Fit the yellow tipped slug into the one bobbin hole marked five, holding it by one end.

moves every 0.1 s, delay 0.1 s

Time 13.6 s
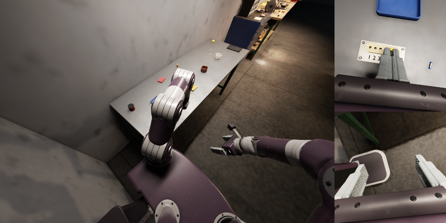C555 R571657302473590534579501561094e570548246 L499693390451577542566502575004e518583344

L500500499
L500501499
hold
L500500499
hold
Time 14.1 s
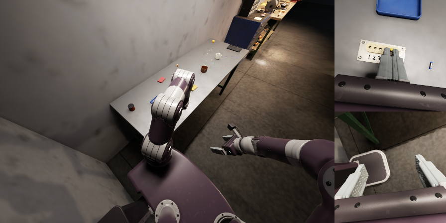C555 R571657302473590534579501561094e570548246 L499693390451577542566501575004e518583344

hold
hold
L499499499500500500510
hold
hold
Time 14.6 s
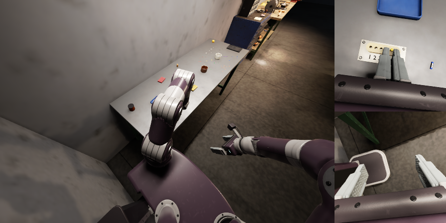C555 R571657302473590534579501561094e570548246 L499693390451577542566501575014e518583345

L500500499
L501496498500500500506
L502491496
L504482495500500500540
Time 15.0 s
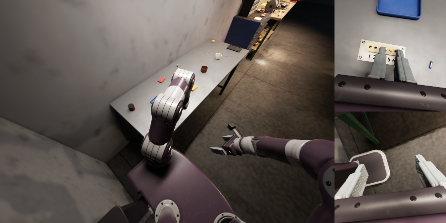C555 R571657302473590534579501561094e570548246 L499693390451577542566502575020e518583344

L507472492
L509465491500500500540
L510464490500500500534
L508471492
